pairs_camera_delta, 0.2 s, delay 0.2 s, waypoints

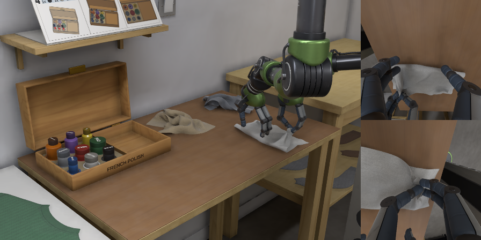R 395 30 1640, 11 97 22, 82 4 -58, 0, tips 0 -4 141, 12 6 143, -12 7 144. L 253 25 1598, 9 90 42, -59 -30 75, 84, tips 0 51 146, 12 -50 146, -12 -50 147. Base. Camera 1527, 1 -92 -39

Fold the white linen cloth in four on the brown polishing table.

R: position x=+0 y=-2 z=-2 rotation rx=-4.9 ry=+2.8 rz=-6.7 thumb thumb_x=+0 thumb_y=+18 thumb_z=-10 index index_x=+0 index_y=-15 index_z=-7 middle middle_x=+0 middle_y=-18 middle_z=-9 | L: position x=+0 y=+0 z=+0 grip=+1 thumb thumb_x=+0 thumb_y=+0 thumb_z=+0 index index_x=+0 index_y=-1 index_z=+0 middle middle_x=+0 middle_y=+0 middle_z=+0 | base forward=+0 left=+0 turn_left=+0.0
